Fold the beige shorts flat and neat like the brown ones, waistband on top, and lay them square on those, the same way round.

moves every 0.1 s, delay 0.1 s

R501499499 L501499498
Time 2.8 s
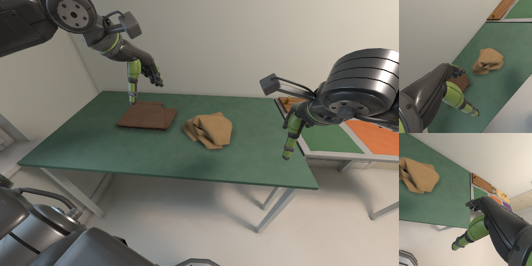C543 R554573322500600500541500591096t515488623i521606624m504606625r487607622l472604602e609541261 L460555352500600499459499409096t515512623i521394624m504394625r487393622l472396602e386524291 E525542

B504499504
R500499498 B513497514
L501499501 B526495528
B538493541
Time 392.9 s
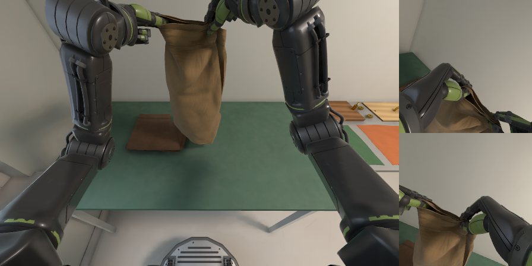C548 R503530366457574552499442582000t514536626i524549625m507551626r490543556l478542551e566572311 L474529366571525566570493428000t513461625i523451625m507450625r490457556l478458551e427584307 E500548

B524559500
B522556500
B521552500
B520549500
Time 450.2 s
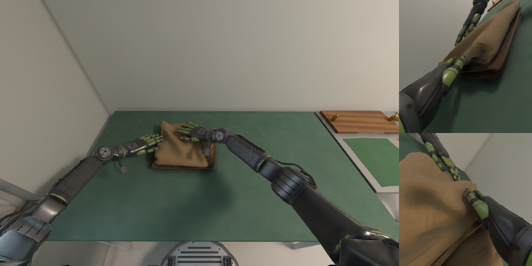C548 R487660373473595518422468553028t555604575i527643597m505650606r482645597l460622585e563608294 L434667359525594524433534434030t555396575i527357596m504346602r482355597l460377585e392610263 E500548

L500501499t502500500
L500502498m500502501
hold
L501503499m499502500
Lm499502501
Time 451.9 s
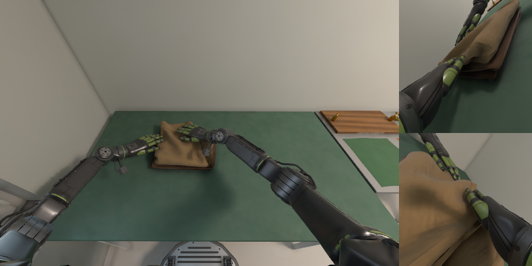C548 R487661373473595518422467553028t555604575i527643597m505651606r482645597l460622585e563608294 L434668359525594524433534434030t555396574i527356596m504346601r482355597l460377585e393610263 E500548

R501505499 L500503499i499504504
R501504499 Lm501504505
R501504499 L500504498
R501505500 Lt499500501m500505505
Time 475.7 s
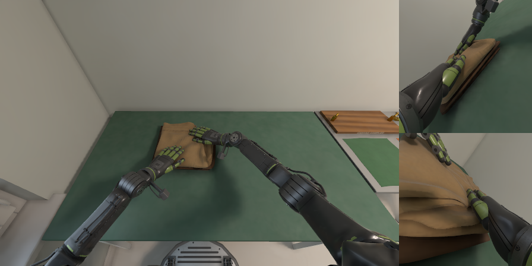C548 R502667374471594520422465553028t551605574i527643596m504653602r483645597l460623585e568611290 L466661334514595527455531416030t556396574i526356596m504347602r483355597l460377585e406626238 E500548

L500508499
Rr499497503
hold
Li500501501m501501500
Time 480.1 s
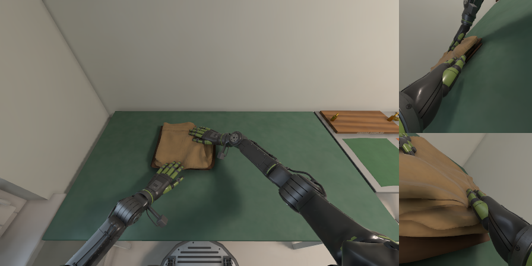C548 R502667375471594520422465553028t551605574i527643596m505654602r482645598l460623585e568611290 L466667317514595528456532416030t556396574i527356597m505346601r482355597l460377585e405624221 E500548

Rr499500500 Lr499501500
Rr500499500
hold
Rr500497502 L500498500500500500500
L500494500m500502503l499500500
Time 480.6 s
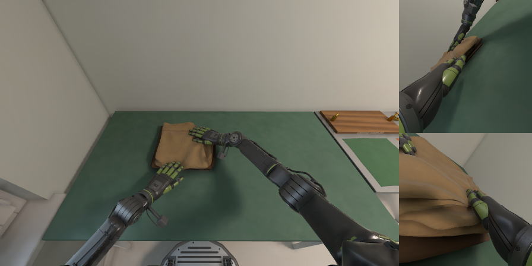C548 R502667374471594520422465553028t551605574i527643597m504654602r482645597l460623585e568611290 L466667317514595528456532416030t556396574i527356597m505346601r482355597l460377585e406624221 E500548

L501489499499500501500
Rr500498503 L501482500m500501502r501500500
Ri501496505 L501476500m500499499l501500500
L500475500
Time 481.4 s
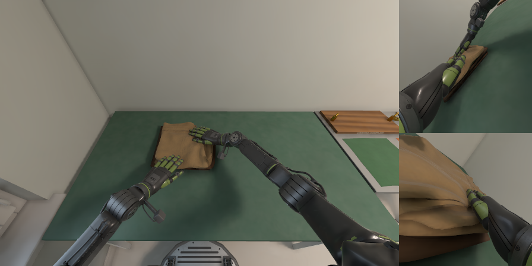C548 R502667375471594520422465553028t551605574i527644597m505654602r482645597l460623585e568611290 L466653317514595528455531416030t556396574i527356597m505347602r483355597l460377585e404624224 E500548

L521492516
L527494520
L528494521
L526495518
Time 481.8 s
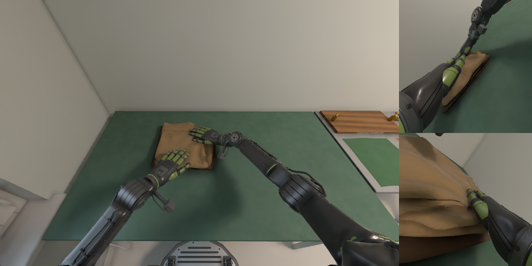C548 R502667374471594520422465553028t551605574i527643597m505653602r482645597l460623585e568611290 L475650324514595528456531416030t556396574i527356597m505347602r483355597l460377585e412628232 E500548

Rm499498503 L521497514
L512500509
Ri500496504m499498503 L505504503
L501512500
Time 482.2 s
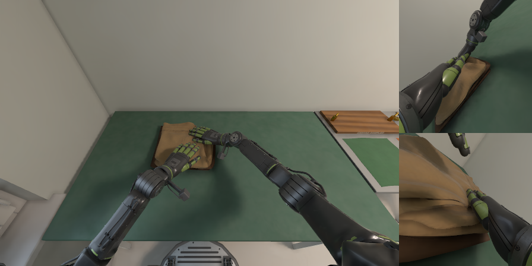C548 R502667374471594520422465552028t551605574i527643597m504653602r482645597l460623585e568611290 L483649330514595528456531416030t556396574i527356597m505347602r483355597l460377585e420631240 E500548

Rm500499502 L499520499
L499524499
L500525499
L500522499
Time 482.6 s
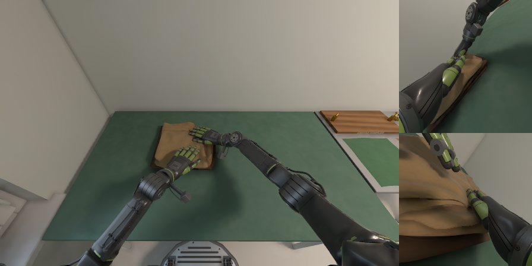C548 R502667374471594520422465553028t551605574i527643597m504654602r482645597l460623585e568611290 L484657330514595528456531416030t556396574i527356597m505347602r483355597l460377585e421632238 E500548

L500515499
Rm500498502 L500508499
hold
hold
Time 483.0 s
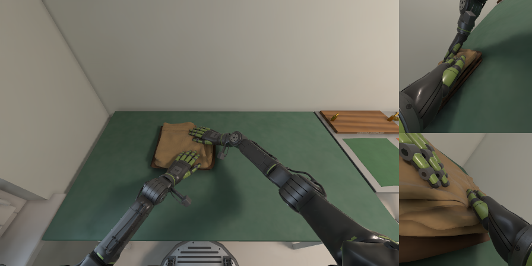C548 R502667374471594520422465553028t551605574i527643597m504654602r482645597l460623585e568611290 L484664330514595528456532416030t556396574i527356597m505347602r483355597l460377585e421632236 E500548

Lr500500501
hold
hold
Ri501496505m500497502
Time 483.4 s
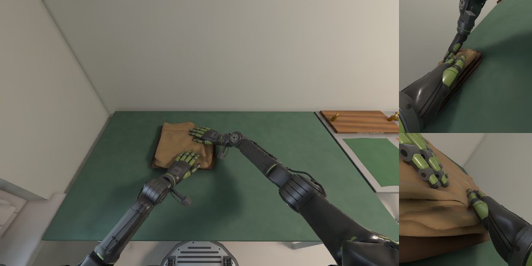C548 R502667374471594520422465553028t551605574i527643597m504654602r482645597l460623585e568611290 L484665330515595528456532416030t556396574i527356597m505346602r482355597l460377585e421632236 E500548

L499500500m499500500
hold
Rm500498502
Ri500496505 Lr500501501
Lm500501500
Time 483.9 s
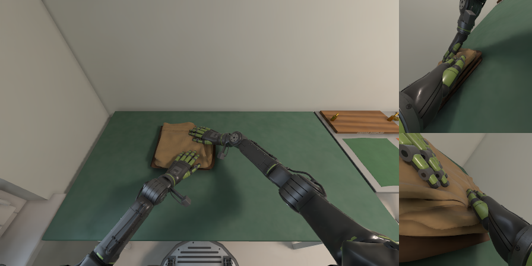C548 R502667374471594520422465553028t551605574i527644597m504653602r482645597l460623585e568611290 L483665330515595528456532416030t556396574i527356597m504346602r483355597l460377585e421632236 E500548

hold
Rm500498503 L500501499r499501500
Ri500496504 L500502499
Ri500496503m500499502 L500502499m500500501
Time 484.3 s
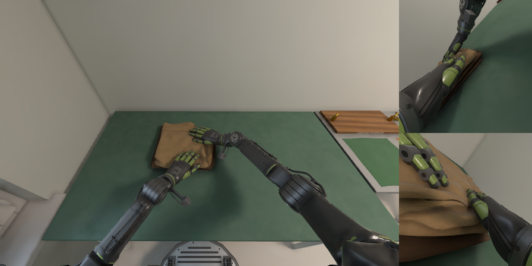C548 R502667374471594520422465552028t551605574i527644597m504653602r482645597l460623585e568611290 L483665330514595528456532416030t556396574i527356597m504347601r482356598l460377585e421632236 E500548

Ri500496503 L500502499
Ri500495503
L500501498r501500500
Ri501497501 L500501497
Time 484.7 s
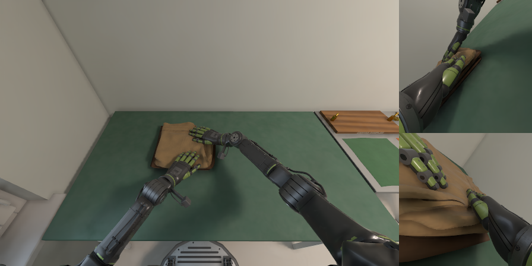C548 R502667374471594520422465552028t551605574i527643598m504653603r482645598l460623585e568611290 L483666330515595528456532416030t556396574i527356596m504346601r482355597l460377585e421632236 E500548

R501504498i501498501 L501501496i499501501m500501502
Ri501496503 L502501494r500501501
Ri501495504 L502501492m501502503r500501502
Ri501495505 L502500491
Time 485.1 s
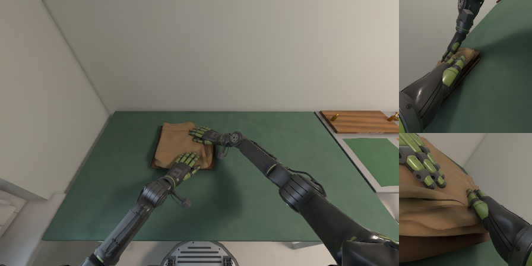C548 R502667374471594520422465553028t551605574i527643596m504654602r482645597l460623585e568611290 L484666329515595528456532416031t556396574i526356596m504345601r482355596l460377585e421632234 E500548

L502500491m501503502
R501505498i501496506 L502501490i501501501
L502501490m501502501
R500504498i501495506 L502501491m501502502r501501502
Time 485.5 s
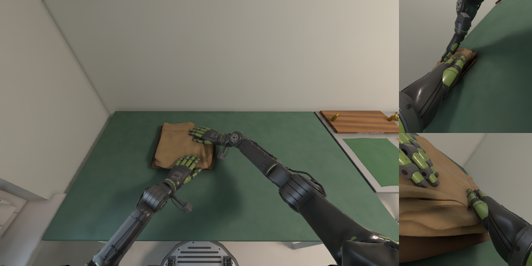C548 R502667374471594520422465553028t552605574i527643596m504654602r483645597l460623585e568611290 L484666325515595529456532416030t556396574i526356596m504346601r482355597l460377585e422632231 E500548

Ri501497504 L502501491i501501502
Rr499498503 L502501491r501502503
L503501490m501503503l499501501
L503501490499501500500i500502501m501503504
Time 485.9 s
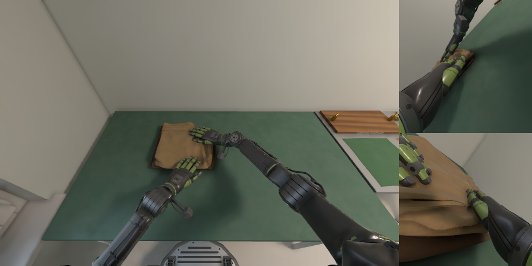C548 R502667374471594520422465553028t552605574i527643597m504654602r482645597l460623585e568611290 L485666322515595529456532416031t556396574i527356597m504346600r482354597l460377585e422632228 E500548

Rr499499501 L502501491r501502502
R500505498r499500500 L502501491i500500499
L502501492i500499499m501503503r501502501
Rm500498502r499499501 L501501494i500499499r501502501l501500500
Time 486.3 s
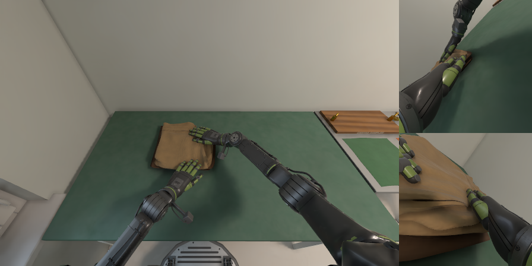C548 R502667374471594520422465553028t552605574i527643597m504654602r482646597l460623585e568611290 L486666319515595529456532416029t556396574i527358598m504347602r482356599l459377585e422631225 E500548

Lr501502500
hold
Rr500497502 Lm501501502r501499496
Rr500496503 L500502499r500498496
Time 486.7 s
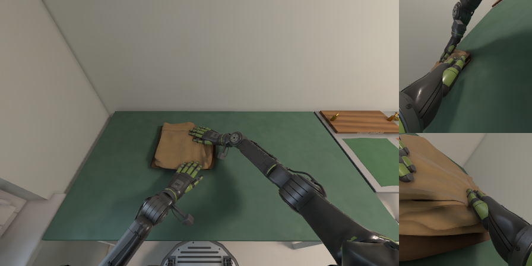C548 R502667374471594520422465553028t552605574i527644597m504654601r482646596l460623585e568611290 L486666317515595529456532416029t556396574i527357597m504348602r483357599l460377585e422631223 E500548

Lr500501499
Lr500502501
L501501499r500500501
Rm500498503r500497503 Lr499500501
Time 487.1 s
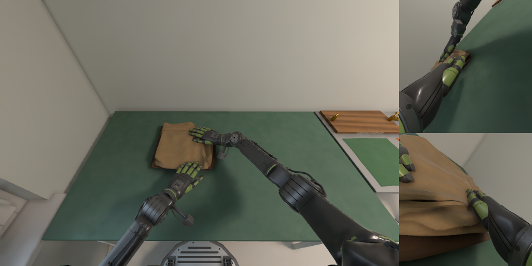C548 R502667374471594520422465553028t551605574i527644597m504653602r482645597l460623585e568611290 L486666317515595529456532416030t556396574i527357596m504346602r483356595l460377585e422631223 E500548

Rr500497504 L500501499r499501503
L500502500
Lr500502504
Lr500501502
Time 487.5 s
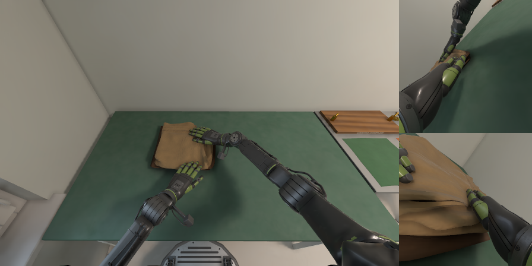C548 R502667375471594520422465553028t551605574i527643597m504654602r482645597l460623585e568611290 L486667317515595529456533416030t556396574i527356596m504346601r483356597l460377585e422631223 E500548

Lr500500501
Rm501497502r500498503 Li500500501
Lm501503503r499501501
Rm500497501
Li500501500m502504503
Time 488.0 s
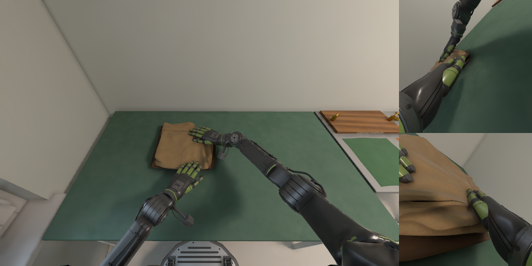C548 R502667375471594520423465553028t551605574i527643597m505653602r482645598l460623585e568611290 L486667317515595529456533417031t556396574i527356596m504346601r483355598l460377585e423631223 E500548

R500498500500500499500m500498502 Lm502504504
R500496499499500498500
R499492499m500499502 L500501499
R499484499498499498500t503499500m500500501r499499501
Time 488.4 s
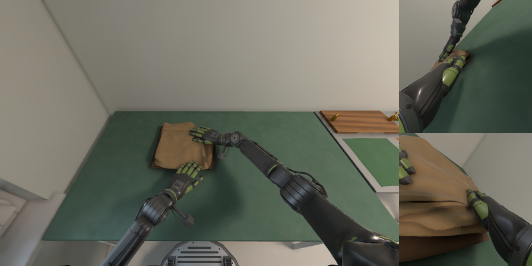C548 R502666374472594520422465553027t551605574i527642598m505651603r483644599l460623585e569611289 L486667317515595529456533417030t556396574i527357596m505347601r482355597l460377585e423631223 E500548

R499478499t504499500i501499501m500502499r499499500
R499475500i500501499r500501498
R500478499i499503497r500502497 Lm501503504
R500482499500501500500i499503497
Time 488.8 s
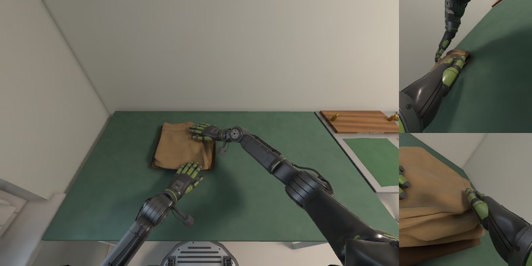C548 R502658374473595518421468553028t555604574i528640600m505653602r482643600l460623585e573608291 L486667317515595529456533417030t556396574i527357596m505347601r482355597l460377585e423631223 E500548

R501485499
R503486499500502500500 Lm501504504
R507487498500502500500 Lr500501501
R510488497500502500500
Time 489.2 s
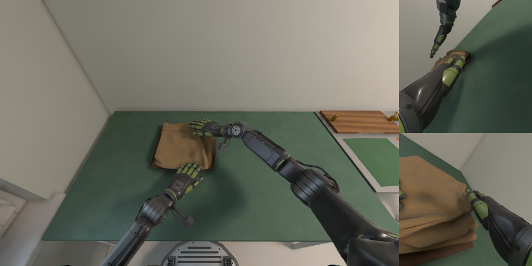C548 R503652374474595519422468554029t555604574i527643597m505653602r482644597l460623585e576606291 L486667317515594529456533417030t556396574i527357596m505347602r482355597l460377585e423631223 E500548

R512488496500502500500
R515489495
R517490495500502500500
R519490495
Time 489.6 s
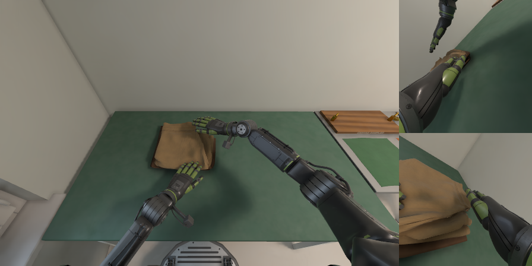C548 R508647373475595519424468556029t555604574i527643597m505653602r482644597l460623585e582605289 L486667317515594529456533417030t556396574i527357596m505347602r482355597l460377585e423631223 E500548

R521490494499502499500
R524491493499502499500e521492492
R526492493500502500500 Lm500503505
R528492493500502500500
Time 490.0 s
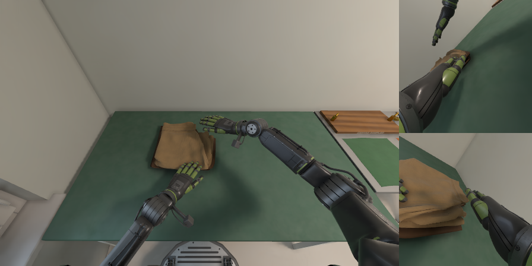C548 R518643370476595519426469559029t555604574i527643597m505653602r482644597l460623585e590603286 L486667317515594529456533417030t556396574i527357596m505347602r482355597l460377585e422631223 E500548

R529494492
R531494491499502500500
R531495492 Lm501502503
R530496493500502499500 Lm501502502
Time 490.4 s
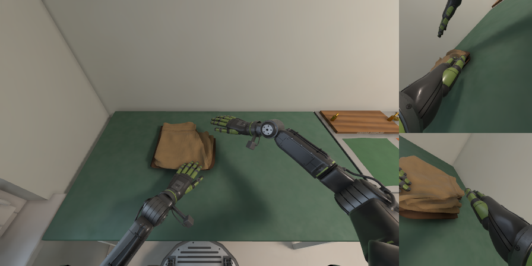C548 R531640367477595520427469561029t555604574i527643597m505653602r482644597l460623585e600600280 L486667317515594529456533417030t556396574i527357596m504347602r482355597l460377585e422631223 E500548

R525498493 Lm501501501
R519498495500501500500 Lm501501501
R512499497 Lm501501501
R505499499
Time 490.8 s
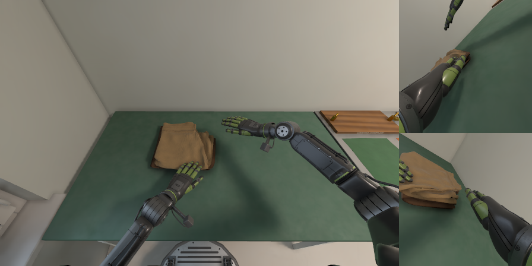C548 R542640365477595520429469563029t555604574i527643597m505653602r482644597l460623585e606598275 L486667317515594529456533417030t556396574i527357596m504347603r482355597l460377585e422631223 E500548

Lm501501500
Lm501501500
Lm501501499
Lm501500498
Lm501499497
R498500500 Lm501498495
Lm501497494
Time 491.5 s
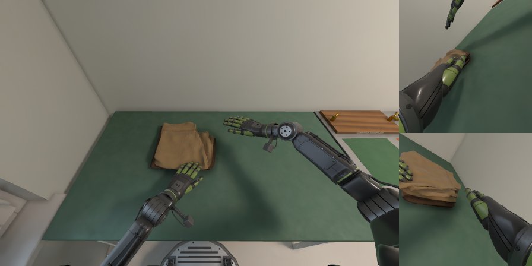C548 R544640365477595520429470563029t555604574i527643597m505653602r482644597l460623585e606598274 L486667317515594529456533417030t556396574i527357596m504347603r482355597l460377585e422631223 E500548

Lm501497493
Li500500501m501499497r500501502
Lm500501502
R499499499 Lm499502505
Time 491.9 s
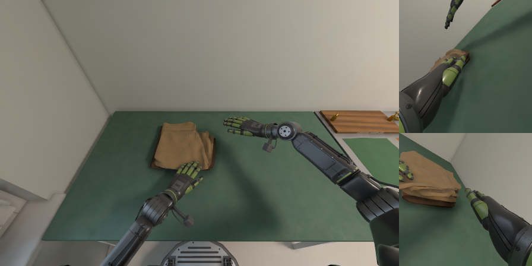C548 R543640365477595520429470563029t555604574i527643597m505653602r482644597l460623585e606598274 L486667317515595528455532416032t556396574i527356596m505343595r482354597l460377585e422631223 E500548

L499498499500500500500i499501501m499502504
L499494500m499503504r500501501
L499488500499500500500m500503504
L500479500m500502502r501500500
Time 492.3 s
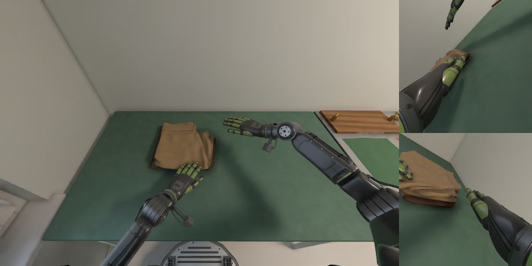C548 R543640365477595520429470563029t555604574i527643597m505653602r482644597l460623585e606598274 L486666317515595529456532417030t556396574i526357597m504345600r482355598l460377585e422631223 E500548

L500474500m500500501r501500500
L499473499
L499474499
L498479499500498500500r499500499
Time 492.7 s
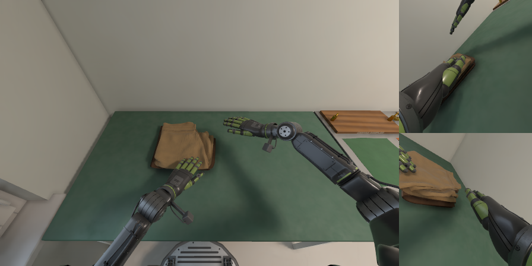C548 R543640365477595520429470563029t555604574i527643597m505653602r482644597l460623585e606598274 L486656317515595528456532416030t556396574i526357597m504346602r483355598l460377585e422631224 E500548

L497485499500497500500m500499499
L494488498500496500500
L491489498500495500500m500499498
L488490498500496500500
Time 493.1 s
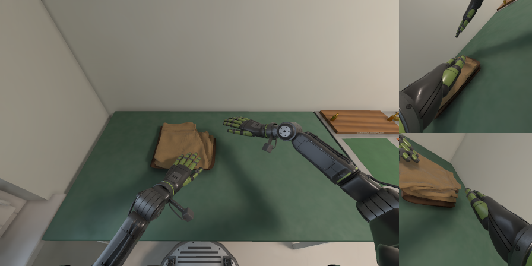C548 R543640365477595520429470563029t555604574i527643597m505653602r482644597l460623585e606598274 L485649317514595528459532414030t556396574i526357597m504345601r482355597l460377585e423632225 E500548

L485489498500496500500
L482490497500496500500m500499498
L479491497500496500500m500499498
L477491497501496500500m500498497
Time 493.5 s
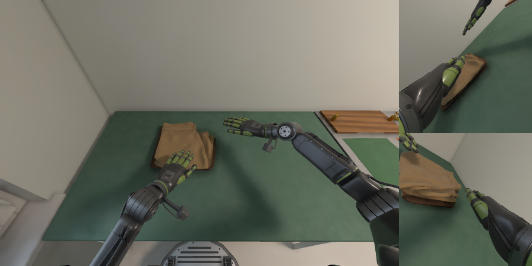C548 R543640365477595520429470563029t555604574i527643597m505653602r482644597l460623585e606598274 L478645316512595529465531412029t556396574i526357597m504348604r482355597l460377585e422631223 E500548

L474491497501495500500
L471493496500495500500m500497496
L468493496500496500500
L466494496500496500500
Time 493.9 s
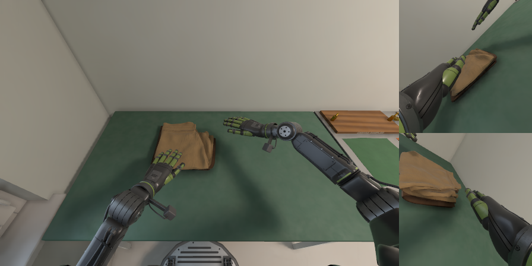C548 R543640365477595520429470563029t555604574i527643597m505653602r482644597l460623585e606598274 L467641315510595530471532410028t556396574i526357597m504349606r482355597l460377585e416628219 E500548

L464494496500495500500
L461494496500495500500
L459495496500496500500
L457497495500496500500
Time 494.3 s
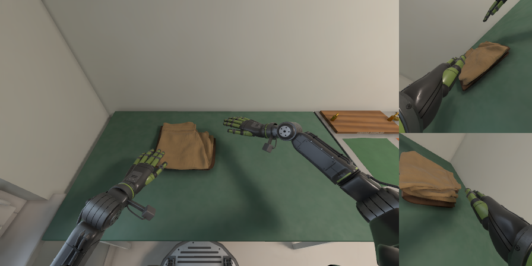C548 R543640365477595520429470563029t555604574i527643597m505653602r482644597l460623585e606598274 L451639314508595531477532408028t556396574i526357597m504349606r482355597l460377585e405622214 E500548

L456497495500496500500
L457498495500496500500
L462498496500496500500
L469499497500497501500
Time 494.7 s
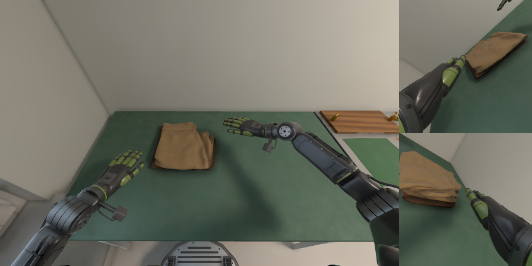C548 R543640365477595520429470563029t555604574i527643597m505653602r482644597l460623585e606598274 L433638312507595531483532407028t556396574i526357597m504349606r482355597l460377585e393611206 E500548

L478499497500498501500
L488499498
hold
hold
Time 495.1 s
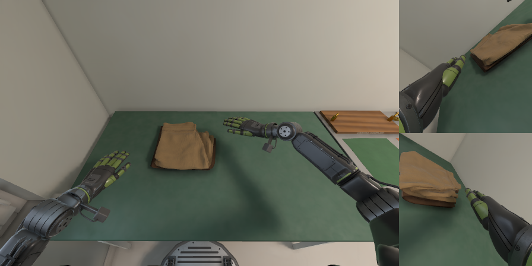C548 R543640365477595520429470563029t555604574i527643597m505653602r482644597l460623585e607598274 L422638311505595531486532406028t556396574i526357597m504349606r482355597l460377585e389604203 E500548

hold
R503498495500501500500
R506497491500502500500
R509496486500504500500
